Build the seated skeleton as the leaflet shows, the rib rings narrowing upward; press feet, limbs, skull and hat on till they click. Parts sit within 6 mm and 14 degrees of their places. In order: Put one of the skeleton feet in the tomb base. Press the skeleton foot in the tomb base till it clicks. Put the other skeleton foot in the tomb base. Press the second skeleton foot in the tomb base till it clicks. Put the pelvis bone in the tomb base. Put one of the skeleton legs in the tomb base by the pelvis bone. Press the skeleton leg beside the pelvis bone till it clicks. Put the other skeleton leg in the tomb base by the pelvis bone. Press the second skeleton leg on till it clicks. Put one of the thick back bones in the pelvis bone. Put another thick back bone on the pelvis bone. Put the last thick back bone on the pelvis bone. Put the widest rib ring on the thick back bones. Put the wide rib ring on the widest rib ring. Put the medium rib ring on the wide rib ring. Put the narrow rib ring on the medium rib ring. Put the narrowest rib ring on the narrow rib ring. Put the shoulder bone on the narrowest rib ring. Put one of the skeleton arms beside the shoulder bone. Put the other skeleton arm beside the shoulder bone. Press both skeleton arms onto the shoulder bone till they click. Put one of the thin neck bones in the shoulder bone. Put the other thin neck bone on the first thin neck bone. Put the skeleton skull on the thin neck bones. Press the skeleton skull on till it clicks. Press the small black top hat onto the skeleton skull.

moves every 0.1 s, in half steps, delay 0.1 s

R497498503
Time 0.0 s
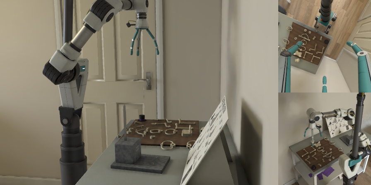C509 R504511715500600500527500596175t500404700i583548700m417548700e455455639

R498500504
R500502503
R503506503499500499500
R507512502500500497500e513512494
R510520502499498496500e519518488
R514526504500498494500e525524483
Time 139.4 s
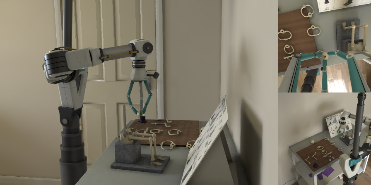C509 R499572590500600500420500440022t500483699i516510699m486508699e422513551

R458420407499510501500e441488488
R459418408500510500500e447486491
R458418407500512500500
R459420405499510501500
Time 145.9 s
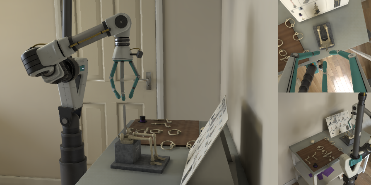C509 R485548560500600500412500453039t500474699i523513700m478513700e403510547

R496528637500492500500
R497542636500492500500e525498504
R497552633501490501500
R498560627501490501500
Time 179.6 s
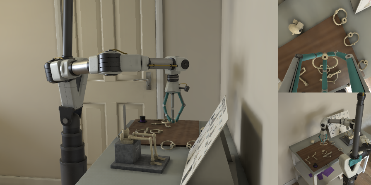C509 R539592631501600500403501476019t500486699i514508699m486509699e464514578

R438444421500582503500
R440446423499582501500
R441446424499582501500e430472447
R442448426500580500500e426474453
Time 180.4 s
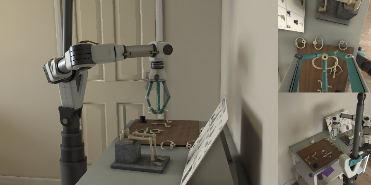C509 R519574603500600500426500568019t500485699i514508699m486509699e439506560

R442448426500580500500
R442448426499582501500
R442446426499582501500
R444446424499582501500e428492476
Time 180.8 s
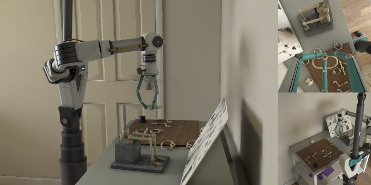C509 R510567591500600500461500592019t500485699i514508699m486509699e429505555

R442446423499580501500e428490478
R438444421499580501500e429496480
R437442420500580500500e433504482
R434442417500582500500e434508483
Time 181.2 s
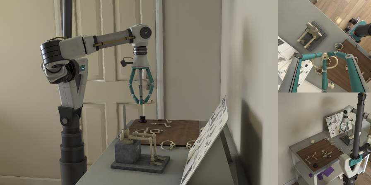C509 R500558577500600500509500600019t500485699i514508699m486509699e417503552

R435442414499580501500e437508486
R434450417499576501500t500508498i487493495m512495496e443506489
R440466423499566501500
R458496446499550501500
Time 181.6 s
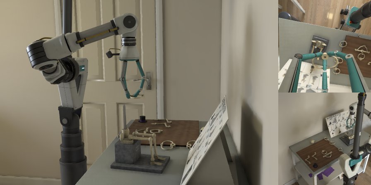C509 R488548560500600500559500581019t500485699i514508699m486509699e404505549

R475520472499534501500
R491524492499518501500
hold
hold
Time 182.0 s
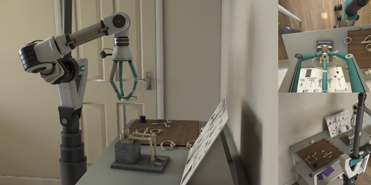C509 R484550554500600500573500568019t500485699i514508699m486509699e400507548

hold
R500498503500500500500
hold
hold
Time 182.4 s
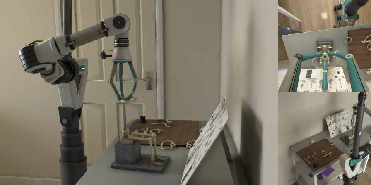C509 R484550554499600500574500568019t500485699i514508699m486509699e400507548

hold
R501504501501502499500
R503512500504506499500
R503516500
R500516500
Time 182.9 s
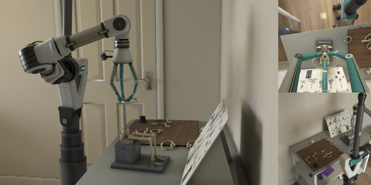C509 R484552554500600502575499566019t500485699i514508699m486509699e400508547

R500516503
R498518504
R498528504
R497540503
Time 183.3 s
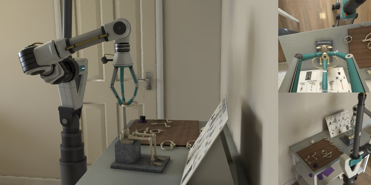C509 R485556554500600502575499566019t500485699i514508699m486509699e400510547

R497562503
R498580504i486494495m511494496
R500592503
R500588503e486522496
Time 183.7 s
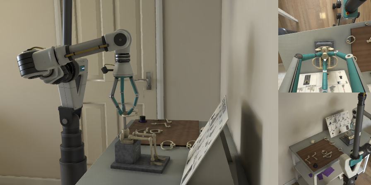C509 R484567554500600502575499566019t500485699i514508699m486509699e398513546

R498570504
R497548503
R497526503
R500510503
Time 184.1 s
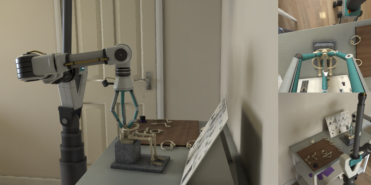C509 R484579554500600502575499566019t500485699i514509699m486509699e396516546

R500502503
hold
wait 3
Rt500504499i493497498m506497498
Rt500501500i500500501m500500501
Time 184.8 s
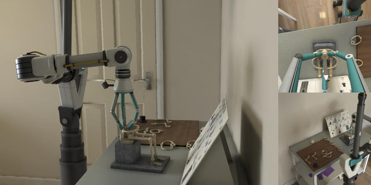C509 R484580554500600502575499566019t500485699i514509699m486509699e396516546

Rt500499500i501500500m499500500
Rt500498500i501501500m499501500
Rt500498499i502501499m498501499
Rt500497500
Rt500497500i503502500m498501500
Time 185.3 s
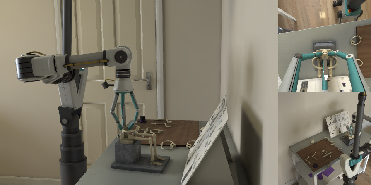C509 R485580554500600502575499566023t500483699i516510700m484510699e396516546

Rt500496500i502501500
Rt500497500
Rm499500500
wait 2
R498470504t500498500i502501500m498501500
R498440504
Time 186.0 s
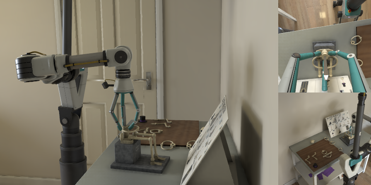C509 R485580554500600502575499566030t500478699i518511699m482511699e396516546

R500402503
R500378503
R500364503500494500500
R506366510501488499500e529450512
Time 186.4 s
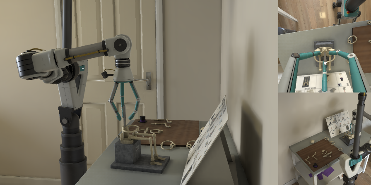C509 R485567554500600502575499566034t500476699i520512699m480512699e398513546

R532400530501476499500e547454514
R562444552504466499500e566462517
R584498568504458499500e577478518
R589534571506454498500e573492516
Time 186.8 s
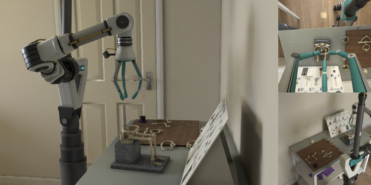C509 R489548558501600504567497574034t500476699i520512699m480512699e405505549

R584558568504454496500
R575566564506454495500
R570574558505454493500
R567576555505454493500
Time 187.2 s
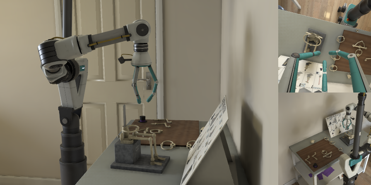C509 R504557569500600507544494590034t500476699i520512699m480512699e418504552

R566578554505454493500
R563580554505454493500
R563582554506454492500
R565584552506454492500
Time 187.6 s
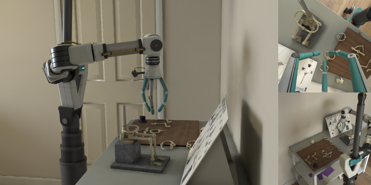C509 R516570579501599510517490598034t500476699i520512699m480512699e429508554

R567586555505454490500
R569590557503454492500e566536530
R563592554503456492500
R554590549503462492500
